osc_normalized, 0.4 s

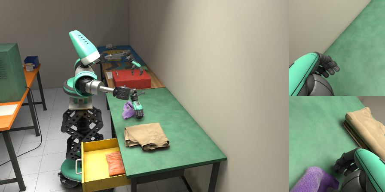R 460 -166 826, -3 5 -100, 30 -95 -6, 40, tips 15 19 124, 21 74 125, 4 74 125, -13 75 122, -28 77 109. L 521 213 1072, -9 -4 -100, -95 31 7, 56, tips 15 -11 124, 21 -82 125, 4 -82 125, -13 -82 122, -28 -85 109. Base. Camera 72 -1836 1841, 23 87 -43, 97 -25 1

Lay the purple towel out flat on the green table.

[0.007, -0.006, -0.081, 0.000, 0.000, 0.000, 0.16, 0.000, 0.000, 0.000, 0.000, 0.000, 0.000, 0.000, 0.000, 0.000, 0.000, 0.000, 0.000, 0.000, 0.000, 0.000, 0.000, 0.000, 0.000, 0.000, 0.000, 0.000, -0.16, 0.000, 0.000, 0.000, 0.000, 0.000, 0.000, 0.000, 0.000, 0.000, 0.000, 0.000, 0.000, 0.000, 0.000, 0.000, 0.000, 0.000, 0.000]
